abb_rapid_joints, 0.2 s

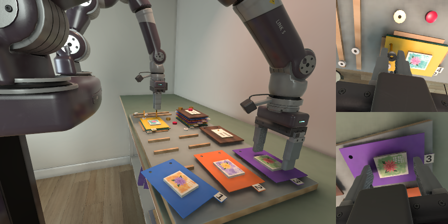R joints 9 53 20 61 0 45 -5, 565 -266 54, 1 0 -100, -6 -100 0, 75. L joints -1 20 31 109 0 20 0, 384 186 90, -1 0 -100, 0 -100 0, 16. Torso joints 712. Base. Camera 185 -514 261, 33 91 -26, 94 -34 3
T_ROB_R: MoveAbsJ [8.7,53.0,20.2,61.0,0.1,45.3,-5.4], vmax, fine, tool0;
T_ROB_R: g_MoveTo 74.8;
T_ROB_L: MoveAbsJ [-0.5,19.7,31.2,109.3,-0.1,20.0,0.5], vmax, fine, tool0;
T_ROB_L: g_MoveTo 16.5;
Set_torso [711.5];
Set_base [0.0,0.0,0.0];

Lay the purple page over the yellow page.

T_ROB_R: MoveAbsJ [8.7,54.2,20.6,60.6,0.1,44.0,-5.4], vmax, fine, tool0;
T_ROB_L: MoveAbsJ [-0.4,21.2,32.2,108.7,-0.1,18.0,0.3], vmax, fine, tool0;
T_ROB_L: g_MoveTo 14.4;
Set_base [0.1,-0.1,0.0];
